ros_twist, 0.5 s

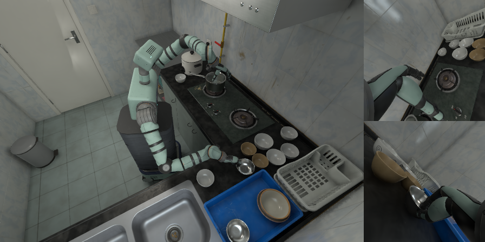R 595 -438 40, 45 -17 -87, 81 -32 49, 0, tips 13 33 104, 18 40 105, 7 41 105. L 530 -25 403, 0 0 -100, -100 0 0, 81, tips 13 10 103, 18 -89 104, 3 -90 105. Base. Camera 270 -892 1061, 0 64 -77, 100 -5 -5

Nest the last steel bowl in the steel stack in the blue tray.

right_twist: {linear: {x: -0.013, y: 0.000, z: 0.015}, angular: {x: 0.00, y: 0.00, z: 0.00}}
right_gripper: {position: 0.000}
right_thumb: {thumb_x: 0.000, thumb_y: 0.000, thumb_z: 0.000}
right_index: {index_x: 0.000, index_y: 0.002, index_z: 0.001}
right_middle: {middle_x: 0.000, middle_y: 0.000, middle_z: 0.000}
left_twist: {linear: {x: 0.000, y: 0.000, z: 0.000}, angular: {x: 0.00, y: 0.00, z: 0.00}}
left_gripper: {position: 0.081}
left_thumb: {thumb_x: 0.000, thumb_y: 0.000, thumb_z: 0.000}
left_index: {index_x: 0.000, index_y: 0.000, index_z: 0.000}
left_middle: {middle_x: 0.000, middle_y: 0.000, middle_z: 0.000}
cmd_vel: {linear: {x: 0.000, y: 0.000}, angular: {z: 0.000}}
